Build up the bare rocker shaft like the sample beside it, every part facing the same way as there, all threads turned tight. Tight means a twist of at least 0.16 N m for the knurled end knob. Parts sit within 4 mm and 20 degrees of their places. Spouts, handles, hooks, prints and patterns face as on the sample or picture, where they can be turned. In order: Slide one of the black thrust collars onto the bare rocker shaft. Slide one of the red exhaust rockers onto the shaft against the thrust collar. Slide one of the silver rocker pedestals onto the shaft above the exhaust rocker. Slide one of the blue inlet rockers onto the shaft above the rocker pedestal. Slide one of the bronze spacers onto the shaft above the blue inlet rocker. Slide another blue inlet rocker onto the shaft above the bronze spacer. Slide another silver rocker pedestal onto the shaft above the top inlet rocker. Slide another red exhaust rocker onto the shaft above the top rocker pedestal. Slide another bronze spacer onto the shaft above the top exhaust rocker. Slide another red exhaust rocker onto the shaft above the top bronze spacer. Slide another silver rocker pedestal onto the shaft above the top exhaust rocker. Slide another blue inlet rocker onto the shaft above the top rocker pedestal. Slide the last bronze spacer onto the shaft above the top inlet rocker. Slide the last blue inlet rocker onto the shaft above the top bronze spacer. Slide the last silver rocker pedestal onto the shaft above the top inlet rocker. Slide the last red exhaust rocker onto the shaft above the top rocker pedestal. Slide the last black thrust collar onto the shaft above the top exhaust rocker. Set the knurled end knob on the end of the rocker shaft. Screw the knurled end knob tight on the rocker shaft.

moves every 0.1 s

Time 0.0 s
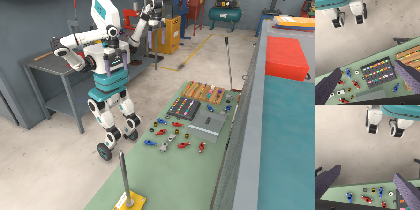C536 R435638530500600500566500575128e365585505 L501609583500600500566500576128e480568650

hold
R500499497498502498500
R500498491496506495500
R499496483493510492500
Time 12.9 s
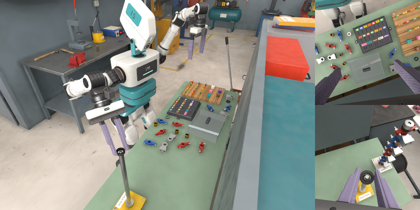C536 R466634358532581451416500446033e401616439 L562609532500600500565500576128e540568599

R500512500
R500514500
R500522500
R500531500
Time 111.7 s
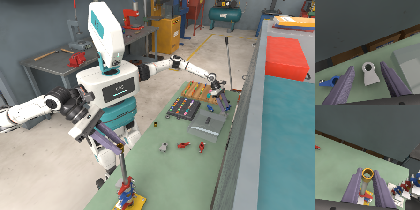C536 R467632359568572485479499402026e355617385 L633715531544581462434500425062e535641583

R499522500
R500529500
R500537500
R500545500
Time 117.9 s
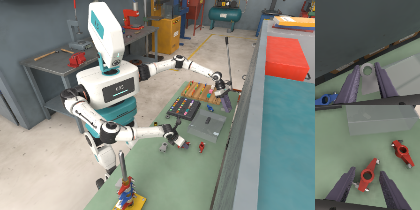C536 R542729454544581538565500424059e444653404 L631706513538584462429500430035e541637575

R500501500 L484469460503504503500
R500500500500500500460 L484468461503503503500
R500500500500500500469 L483468461503503503500
L483468461503503503500
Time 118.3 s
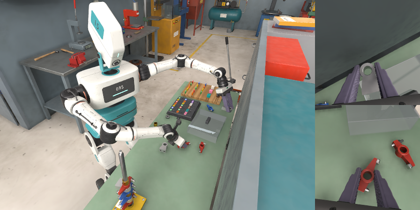C536 R542729454544581538565500424031e444653405 L624692496532588465425500433035e545633568

L482469462502502502500
L481469462502501502500
L480469463501500502500
L479469463501499502500
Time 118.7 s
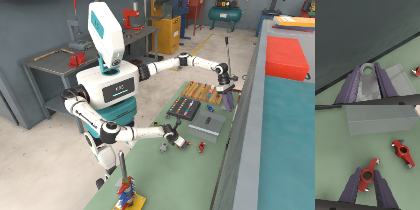C536 R542729454544581538565500424031e444653405 L616678479529590467424500434035e548627559

L477469464
L476469464501498500500
L475470465500497500500
L474471465499497500500
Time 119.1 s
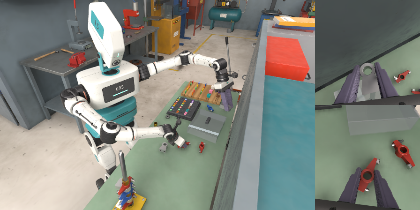C536 R542729454544581538565500424031e444653405 L605665464530590469427500432035e550620550

L473472465499497499500e499481479
L472472465498497498500e498479479
L471473465498497498500
L470474466497497498500
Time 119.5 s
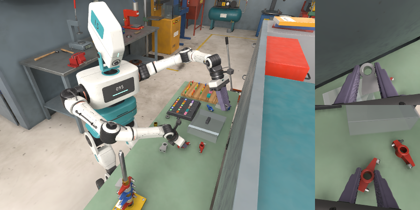C536 R542729454544581538565500424031e444653405 L593653449533589468430500428035e549612540

L469475465497498497500
L469475466497498497500
L469476466496497497500
L469476466496497496500e489480475
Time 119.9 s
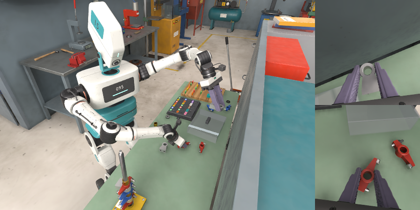C536 R542729454544581538565500424031e444653405 L579642434539585465433500426035e547604529

L470479469496498496500
L474482473497498497500
L481486481498498497500
L488491488498499498500
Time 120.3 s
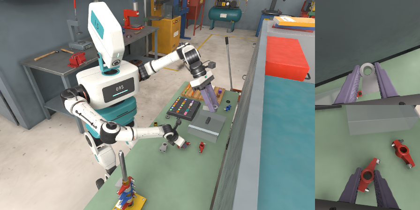C536 R542729454544581538565500424031e444653405 L568634422544582463436500423035e542598520

L494496494
hold
hold
hold
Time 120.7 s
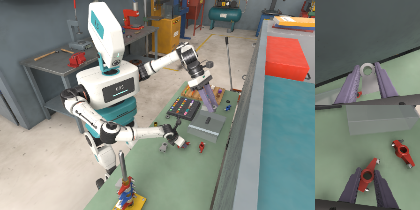C536 R542729454544581538565500424031e444653405 L566633421545581462436500423035e541597519

R500490499
R499478498500502499500
R495465493500506499500e493468485
R490458485500512500500e487458480
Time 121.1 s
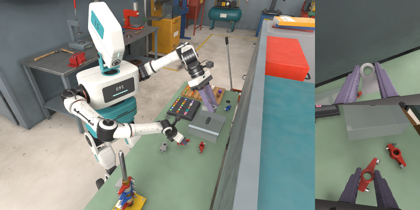C536 R541718451548581535560499420031e442646401 L566633421545581462436500423035e542597519

R485456476500518501500e481451479
R480458470501523501500
R478460466501527500500
R477461465500528500500
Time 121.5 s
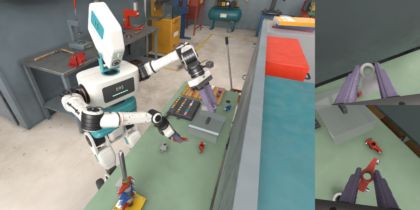C536 R532700438557581516528500404031e433624393 L566633421545581462436500423035e542597519

R476461465500527501500
R476462465501527501500
R476462465500528500500
R475461464500528500500
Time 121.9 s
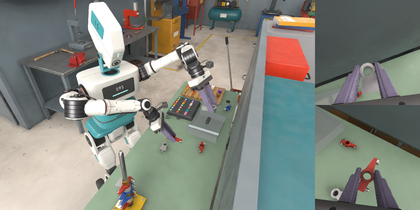C536 R521683423559580492488500401031e421607391 L566633421545581462436500423035e542597519

R474460464500528501500
R474461464500528501500e480471507
R474461465500528501500e482472509
R473461465500528501500e483475509
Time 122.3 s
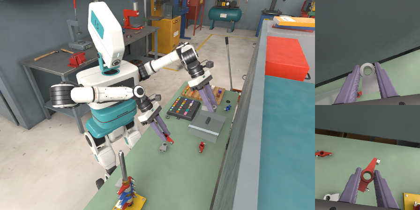C536 R509666408551581470449500414031e412595394 L566633421545581462436500423035e542597519

R473461465500528500500e484478510
R473461465500528500500e486480511
R472461466500528501500
R471460466500528501500
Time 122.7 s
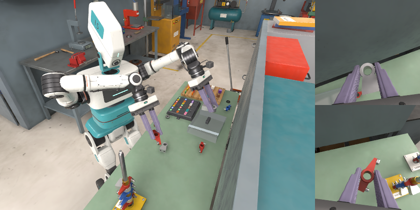C536 R497649393534581452418500442031e405586398 L566633421545581462436500423035e542597519

R471460467500528500500
R471461467500528500500
R471463467500528501500
R469465466499527501500
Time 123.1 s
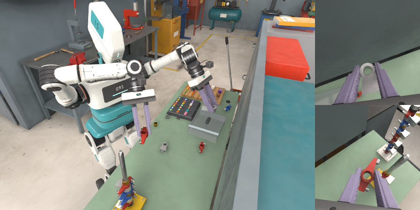C536 R484633379511581443402500481031e403581402 L566633421545581462436500423035e542597519

R467472464499525500500
R465480462499523500500e494496503
R466491462500519501500e492500498
R470500466500515500500e491503494
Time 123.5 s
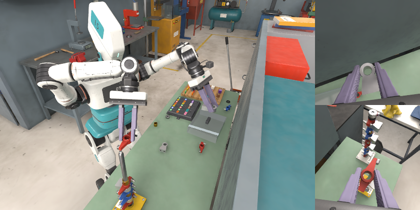C536 R469626363493581442401500512031e400580403 L566633421545581462436500423035e542597519

R479507476499510500500
R488509487499505500500
R495506495
hold
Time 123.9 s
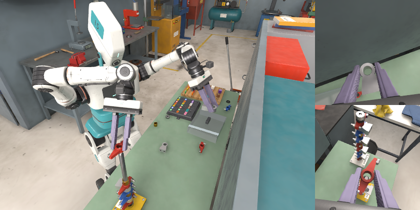C536 R464629357489581442402500519031e397581401 L566633421545581462436500423035e542597519

hold
hold
R501506502
R501513502
R500517501
